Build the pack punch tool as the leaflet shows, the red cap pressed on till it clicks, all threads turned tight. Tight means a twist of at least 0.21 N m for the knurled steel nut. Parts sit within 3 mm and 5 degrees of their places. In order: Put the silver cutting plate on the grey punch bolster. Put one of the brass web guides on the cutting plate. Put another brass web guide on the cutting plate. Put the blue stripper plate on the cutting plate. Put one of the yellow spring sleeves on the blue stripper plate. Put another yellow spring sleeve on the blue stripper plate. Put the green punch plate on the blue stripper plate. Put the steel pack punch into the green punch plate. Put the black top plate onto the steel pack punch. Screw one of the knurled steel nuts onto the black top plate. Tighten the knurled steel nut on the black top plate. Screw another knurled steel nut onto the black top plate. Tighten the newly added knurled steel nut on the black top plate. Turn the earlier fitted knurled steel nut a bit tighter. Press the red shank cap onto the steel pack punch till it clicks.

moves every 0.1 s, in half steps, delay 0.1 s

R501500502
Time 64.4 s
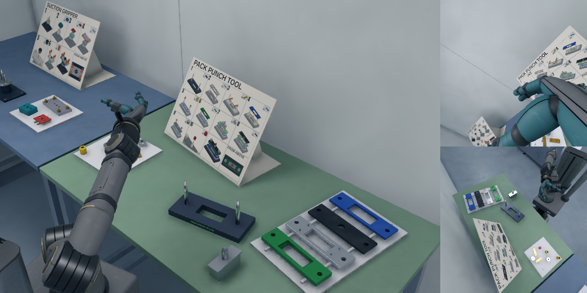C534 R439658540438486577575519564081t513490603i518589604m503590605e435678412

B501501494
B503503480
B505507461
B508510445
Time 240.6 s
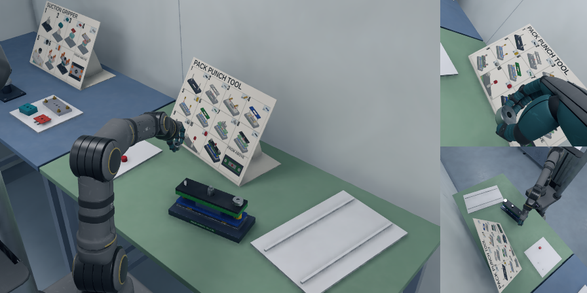C534 R471714566506598521536479591023t513521604i520557606m506556605e440650460

R534522375497516499500t502514497
R524536395497514499500
R516538427
R508528461
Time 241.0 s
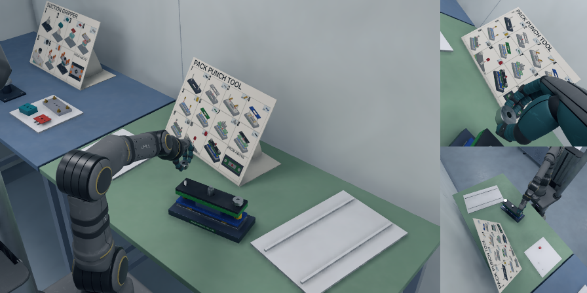C534 R477717545509598520544478587023t513520604i520557606m506556605e438649443

R504512486498502501500
hold
hold
hold
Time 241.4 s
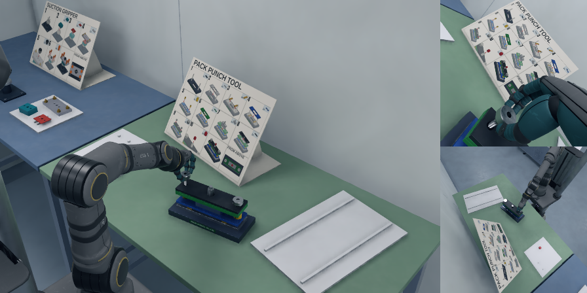C534 R478721540510598519546479586023t513520605i520557606m506556605e437649441

R502498499
hold
R502500499501500502500
R500506500499500504500
R500508500
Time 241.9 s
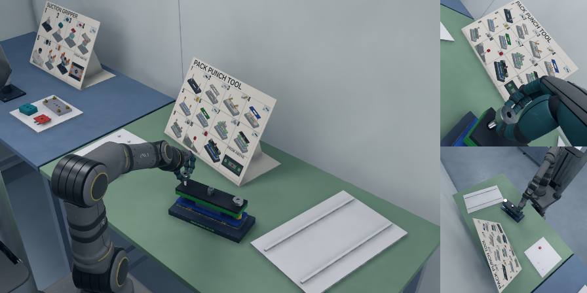C534 R477721540509598519546479586023t513520605i520557606m506556605e437649441

R500508500
R500508500499500503500
R502510499
R502514499
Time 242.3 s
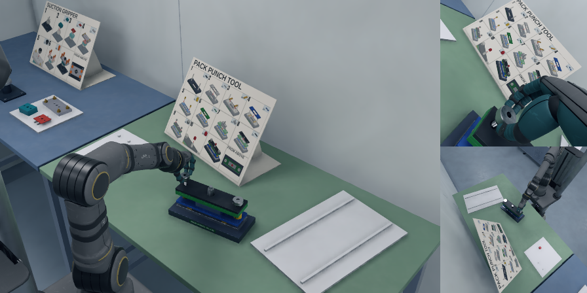C534 R477722540507598518547481586023t513520605i520557606m506556605e437649441

R502514499
R502514499
R502510499
hold
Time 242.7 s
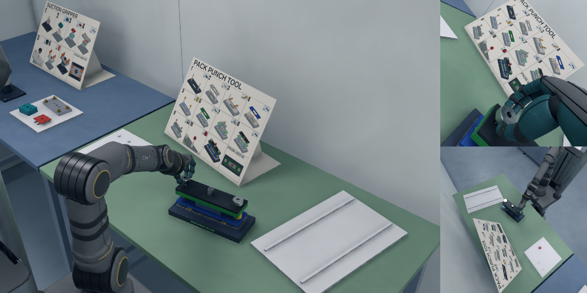C534 R477725540507598518547481586023t513520605i520557606m506556605e438649442

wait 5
R500502500
hold
hold
hold
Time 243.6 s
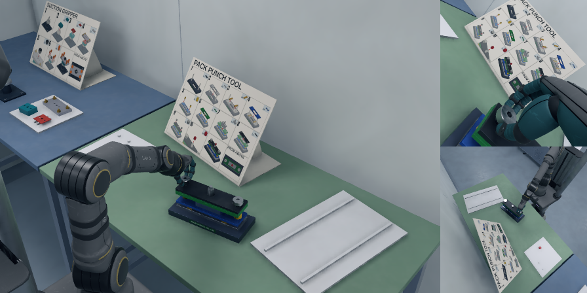C534 R477725540507598518547481586023t513521605i520557606m506556605e438649443

Rt502511497i499494498m499495498
R502502499t501504499i500498499m500498499
R503502503491500503500t500499500i500501500m500501500
R504500505482500508500t500499500i500501500
R503500508472500511500t500498500i500501500m500502500
R507500508471500514500t500498500i500502500m500503500
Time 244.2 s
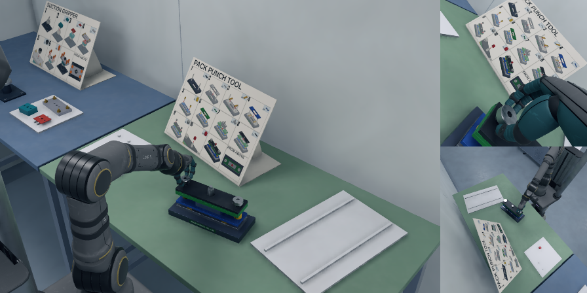C534 R477725540506599514547485587026t513519605i520558606m505558605e438649444

R524498509480500509500t500496500i500504500m500504500
R538498513
R518498517496500501500t500498500
R484500522
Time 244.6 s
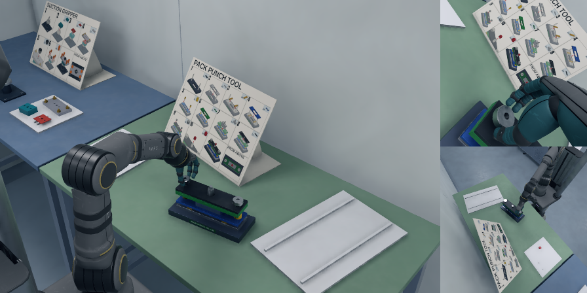C534 R480725541500600501547499588035t513514605i520562606m505561605e440649450

R455498523
R445500518t503505500
R456500494t505508500
R473500465
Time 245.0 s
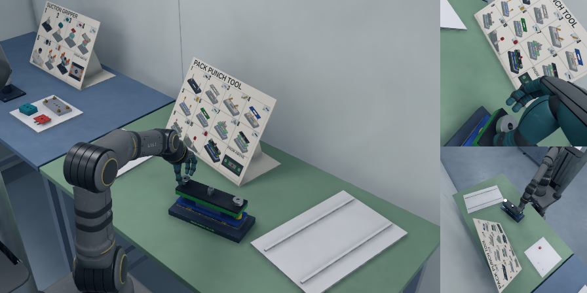C534 R476725544500600500547500588039t511511605i520563606m505562605e440649452

R508498453
R537498458t500501500
R556500471
R560502478m499494499
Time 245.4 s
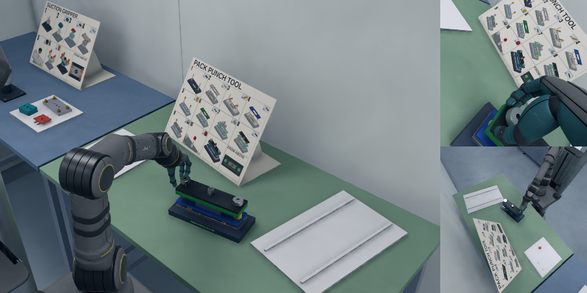C534 R474725539500600501547499588036t513516605i520563606m506568606e439649446

R548502505m499494499
R530502532i498495500m500498500
R497500547i499498500m501500500
R467500540m500501500
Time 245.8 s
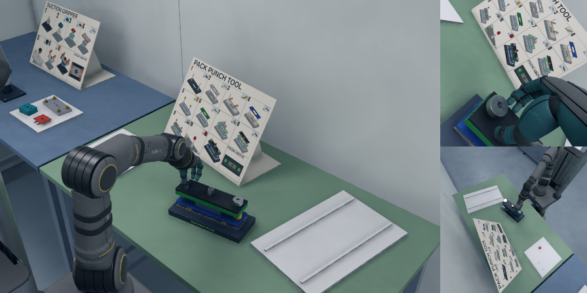C534 R482725539500600500547500588033t513516605i520563606m505561605e440649449

R448498528m500501500
R443500519t505504500
R453500497t508508500
R472500467t506508500
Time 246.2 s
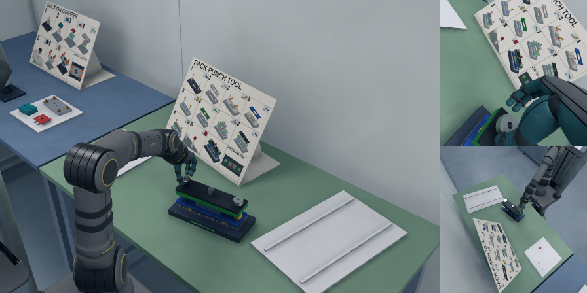C534 R476725544500600500547500588038t510511605i520562606m505562605e440649452

R508498453t501502500
R537498458
R558500470t498499500
R560502478t499499500m499494499
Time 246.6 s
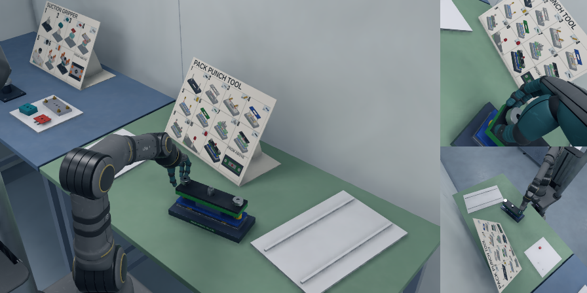C534 R474725539500600501547499588035t514518605i520562606m506568606e439649446

R548502505m499494499
R530502532i499495499m500498500
R497500547
R469500540i501500500m500501500
